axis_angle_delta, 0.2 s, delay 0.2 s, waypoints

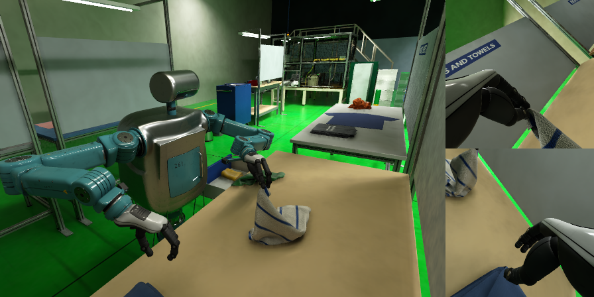R 475 -411 1003, 13 6 -99, 90 42 14, 44, tips 15 17 124, 21 76 125, 4 76 125. L 553 -25 1035, 58 -34 -74, -64 37 -67, 0, tips 13 -38 124, 22 -49 125, 4 -48 126. Base. Camera 886 -685 1435, -57 75 -34, 80 60 -3

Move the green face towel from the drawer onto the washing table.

right position: 0.0 0.0 0.0; gripper: 4.3; thumb: 0.0 0.0 0.0; index: 0.0 0.0 0.0; middle: 0.0 -0.1 0.0
left position: 0.0 -4.8 -5.3; rotation: 0.53 0.67 -0.52 5.8; thumb: 0.7 -3.9 -2.1; index: -0.4 2.5 -1.4; middle: 0.2 1.3 -0.9
base: 0.0 0.0 0.0
